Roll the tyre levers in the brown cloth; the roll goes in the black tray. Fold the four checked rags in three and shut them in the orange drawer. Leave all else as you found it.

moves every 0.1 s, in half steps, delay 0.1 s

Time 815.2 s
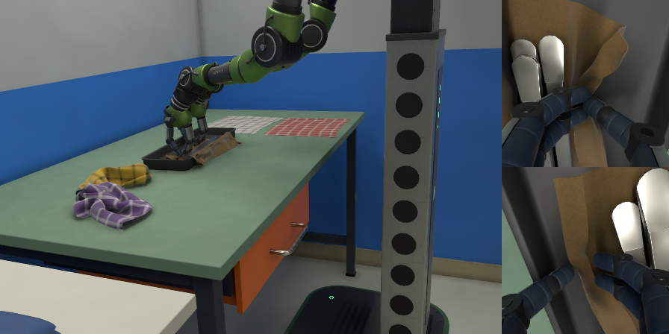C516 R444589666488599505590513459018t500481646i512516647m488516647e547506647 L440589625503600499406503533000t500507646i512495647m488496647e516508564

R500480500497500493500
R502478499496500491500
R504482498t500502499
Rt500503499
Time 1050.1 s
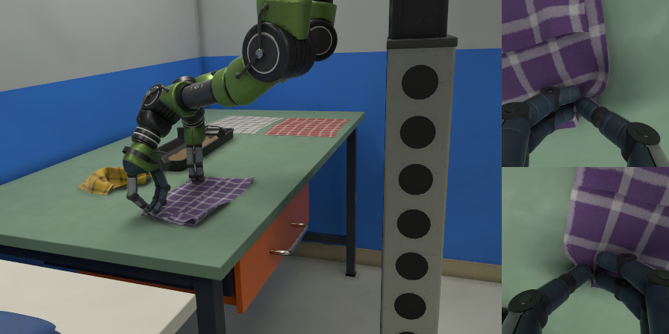C516 R458591568500600499496499400003t500497645i512519646m488517646e538506566 L435591509500600500430500429000t500499643i512487645m488483646e511506469

Rt500511494i500489497m500488496 L502504499i500509497
R505506503t500511494i500490497m500488496
hold
R505506503i500493498m500489497
L501504498
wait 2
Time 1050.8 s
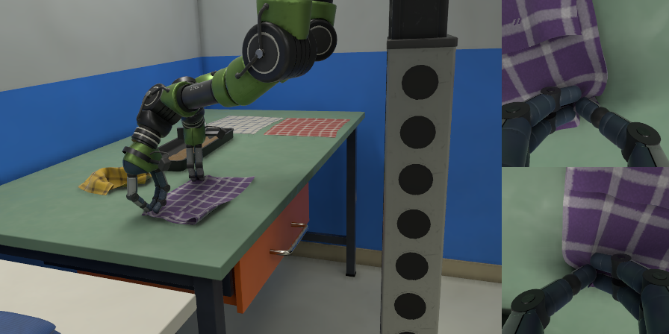C516 R458591568500600499496499400000t500502642i512513645m488514646e537506566 L435591509500600500429500429000t500499643i512487645m488483646e511506469

hold
R507508502 L504504499
R506506500
hold
L504504499t500490495
R506506500 L504504501
hold
R506508498
Ri500493498 L504504501
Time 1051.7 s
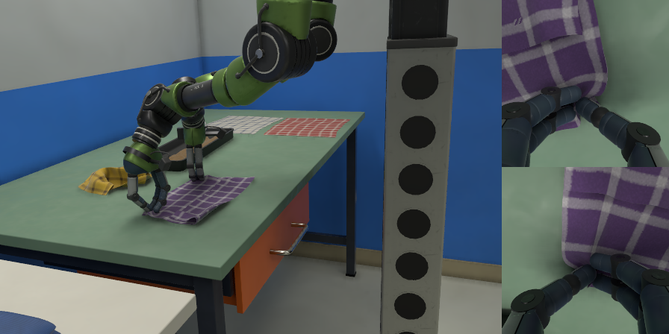C516 R458591568500600499496499400000t500501643i512513645m488513645e537506566 L436591509499600500429500429000t500500643i512487646m488484646e511506469

R506506498
Rt500509495
L504504501
R506506498
L506504500
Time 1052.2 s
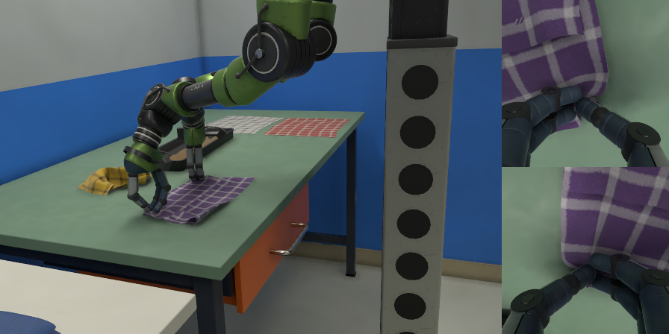C516 R458591568500600500496500400000t500501643i512512645m488512645e537506566 L436591509499600500430500429000t500500643i512487646m488484646e511506470

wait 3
R506504498500500500500 L504502499500500500500m500509497
R508500498501500502500 L506500498502500499500
R509494495499500504500 L508494500504500501500
R511486495498498507500 L508486500509500504500
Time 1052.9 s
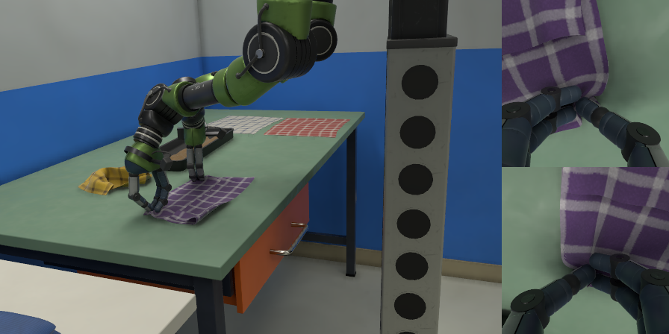C516 R459591567499600500496500400000t500501643i512512645m488512646e539506566 L436591510499600501430500429000t500499643i512487646m488484646e512507469

R514478492495498512500 L512478499512500507500
R516470491494498516500i500493497 L514470498517498508500m500508497
R522468489496498522500 L517466495518498511500
R524466489497498524500m500490496 L521466492520498513500
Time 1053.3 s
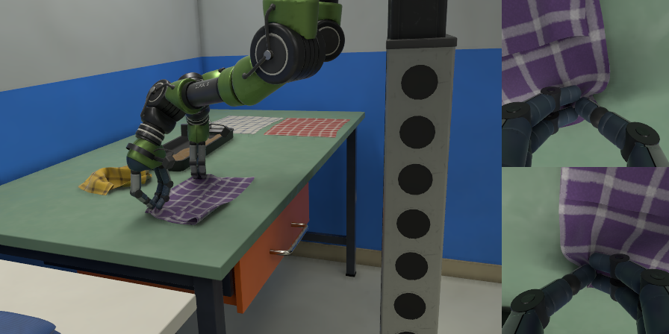C516 R460588566494600498497497400000t500501643i512512645m488512646e544507567 L438588510497600506430502429000t500499643i512487646m488486645e515507466

R526468488497500526500 L524468491519500515500
R526468488498500528500 L528468488520500517500
R530472489500502527500 L530472487518500520500
R534476488502500529500 L533476486519500522500
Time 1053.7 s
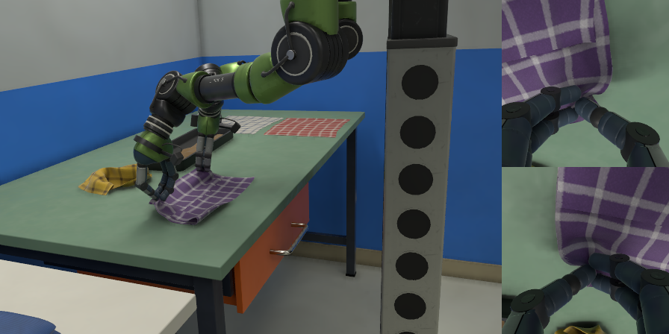C516 R463583564480598496498495400000t500501643i512512645m488512646e555507570 L441583509489598517430505429000t500499643i512487646m488486645e524507458

R536480487504502528500 L535480486517498522500
R538484487506500527500 L537482485515498523500
R539486484505502526500 L537486483514498525500
R541492484507502525500 L539490484514500525500
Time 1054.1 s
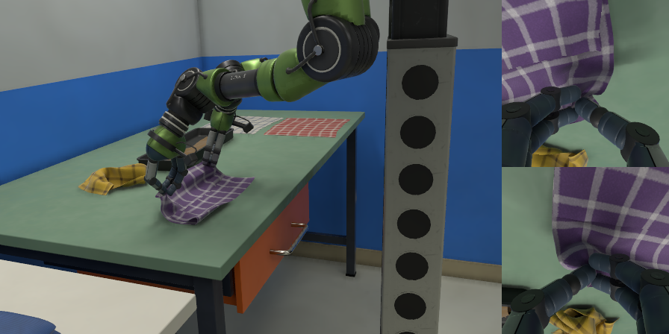C516 R468579562465594498498497400000t500501643i512512645m488512646e566505575 L446579506477594526430503429000t500499643i512487646m488486645e534505449

R541494482507502525500 L541494482514500525500i500510496
R541498482509502524500 L541498484511498524500
R539502484509502524500 L541502484511498524500
R539506484509502524500 L539504484511498524500
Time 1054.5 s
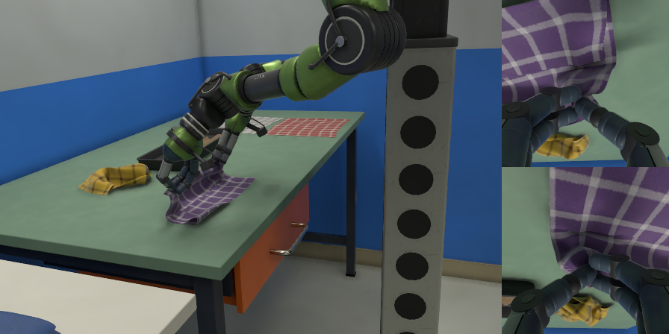C516 R475578560452588502497501400000t500501643i512512645m488512646e572503582 L452578504464588532430498428000t500499643i512487646m488486645e541502440

R539508484509502524500 L539508484511498524500
R539512484509502524500 L539512484511498524500
R537514485509502522500 L539516484511498522500
R535516486509500522500 L537516485511498522500
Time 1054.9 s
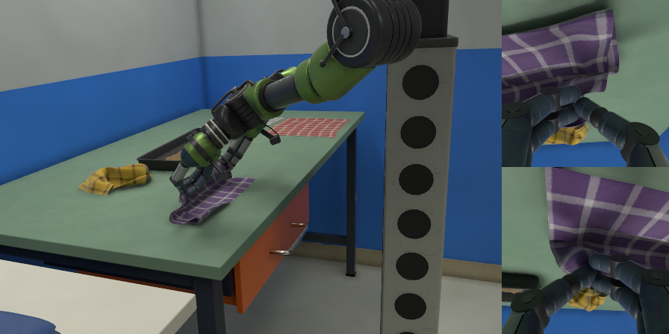C516 R481579557440580508495506400000t500501643i512512645m488512645e572502589 L458579502452580537432493427000t500499643i512487646m488487645e542498431

R533520486508500521500 L533520484510498520500
R530522487508500519500 L530522487508498521500
R526522488507502517500 L526522488507498517500
R521520492504502513500 L521518492506500513500
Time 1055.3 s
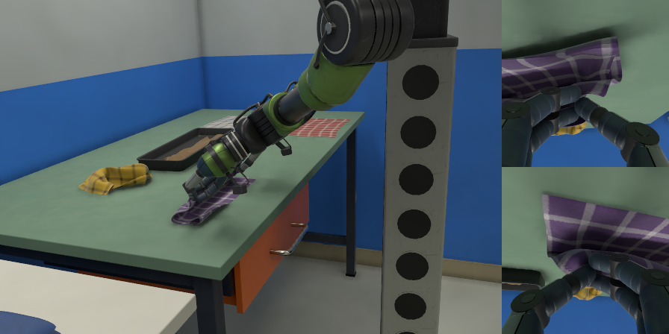C516 R486582555431571512494510401000t500501643i512512645m488512645e566502593 L464582499443572540434489426000t500499643i512487646m488487645e536497424

R517514495503502510500 L515514494505500509500
R512510497502500506500 L511510495
L506506498501500504500
L504502499
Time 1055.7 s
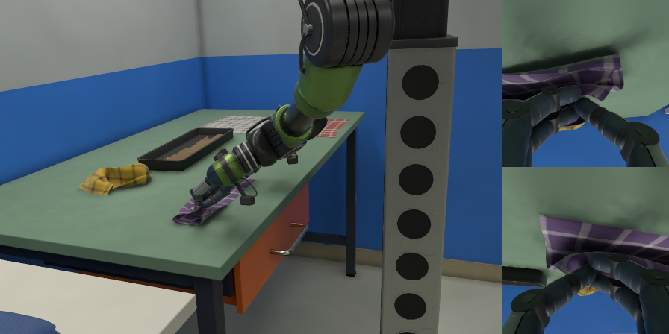C516 R489584554426566514492512401000t500501643i512512645m488512645e562503593 L466584498438567542435487425000t500499643i512487646m488487645e530497422

hold
hold
hold
hold
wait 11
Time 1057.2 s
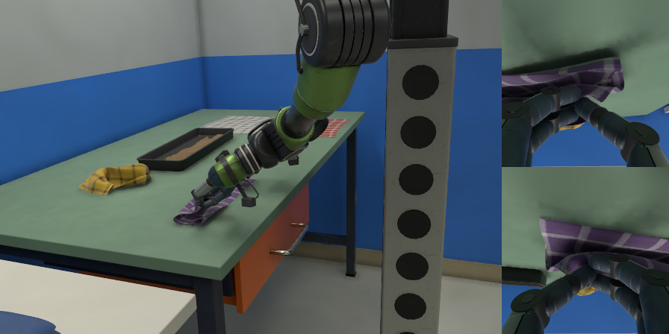C516 R489585554426566514492512401000t500501643i512512645m488512645e562503593 L467584498438566542435486425000t500499643i512487646m488487645e529497422

hold
hold
R502502499 L502502499
R504506499 L504506499
R506508498 L506508498
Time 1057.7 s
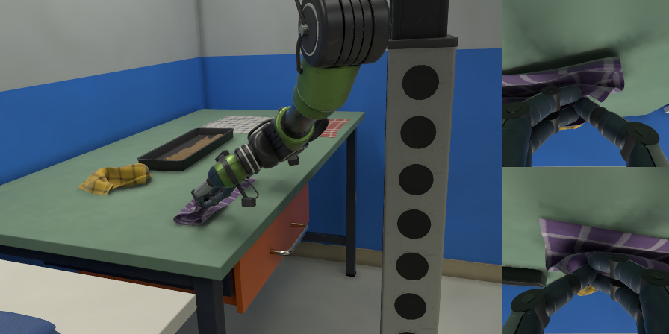C516 R489585554426566514492512401000t500501643i512512645m488512645e562503593 L467584498438566542435486425000t500499643i512487646m488487645e529497422

R508508498 L506508498
R506506498 L506506498
hold
hold
